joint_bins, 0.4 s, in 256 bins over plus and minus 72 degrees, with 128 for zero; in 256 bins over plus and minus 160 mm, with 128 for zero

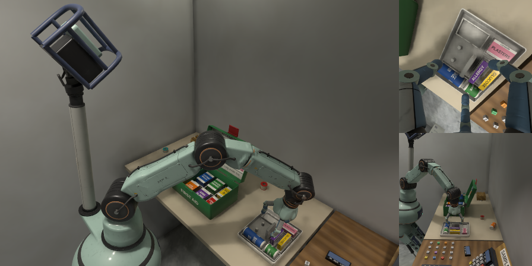R joints 43 46 69 18 72 38, 439 -356 102, -1 29 -96, 1 -96 -29, 97, tips 0 -57 147, 49 28 147, -49 28 147. Torso joints 277. Base. Camera -263 -696 962, 57 64 -51, 75 -67 -1

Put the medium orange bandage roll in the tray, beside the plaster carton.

128 129 126 128 129 129 175 128 128 128 128 128 128 128 128 128 128 132 126 128
